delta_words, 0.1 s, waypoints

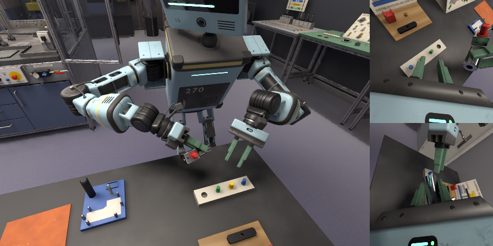R 58 428 407, 87 45 -21, 24 -75 -62, 31. L 159 445 374, -45 73 -51, -83 -11 55, 30. Base. Camera 564, 0 62 79, 100 0 0

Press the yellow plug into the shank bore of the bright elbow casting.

R right 1 up 7 near 2 tipaway 10 cw 7 tipright 4 close 31 L right 22 down 21 away 5 tipnear 4 tipright 5 B500500500
